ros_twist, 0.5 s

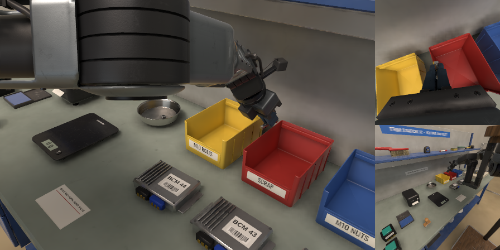R 992 -264 149, 63 -12 -76, -18 -98 0, 8. Camera 363 -560 542, 62 58 -53, 68 -73 0

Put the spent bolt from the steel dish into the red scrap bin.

twist: {linear: {x: 0.026, y: -0.125, z: -0.014}, angular: {x: -0.01, y: -0.01, z: 0.07}}
gripper: {position: 0.000}
